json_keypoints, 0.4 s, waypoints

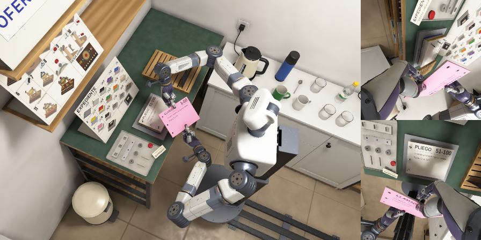R 441 -195 229, -68 61 -41, 31 -27 -91, 1, tips 14 37 124, 25 52 125, 6 54 125, -11 43 56, -22 42 51. L 351 -115 175, 43 -83 36, -34 22 92, 0, tips 15 -38 124, 24 -51 126, 7 -52 124, -10 -40 59, -21 -40 54. Camera 398 645 1703, -1 -46 -89, -98 -17 10
{"right": {"points": [522.4, -267.7, 278.2, 437.4, -192.1, 238.5, 443.9, -197.7, 219.4], "thumb": [13.6, 37.4, 124.4], "index": [24.7, 52.3, 125.4], "middle": [6.4, 54.4, 125.0], "ring": [-10.5, 43.1, 55.6], "little": [-21.9, 41.6, 50.6]}, "left": {"points": [299.7, -15.3, 132.2, 348.1, -112.5, 184.3, 354.8, -116.9, 166.0], "thumb": [14.8, -37.9, 124.0], "index": [24.1, -50.6, 125.8], "middle": [6.8, -51.9, 124.3], "ring": [-9.6, -40.2, 59.0], "little": [-21.3, -40.1, 53.8]}}

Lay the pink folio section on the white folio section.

{"right": {"points": [522.5, -267.7, 278.3, 436.3, -190.9, 242.6, 445.4, -198.8, 215.7], "thumb": [13.6, 34.3, 124.2], "index": [23.9, 58.6, 125.1], "middle": [5.3, 58.5, 125.1], "ring": [-10.5, 42.1, 56.6], "little": [-21.9, 40.6, 51.6]}, "left": {"points": [299.7, -15.2, 132.2, 347.8, -112.4, 184.6, 354.5, -116.9, 166.3], "thumb": [21.5, -79.7, 99.1], "index": [16.3, -26.1, 112.9], "middle": [3.9, -33.1, 112.3], "ring": [-10.6, -42.0, 56.3], "little": [-21.5, -41.9, 50.5]}}
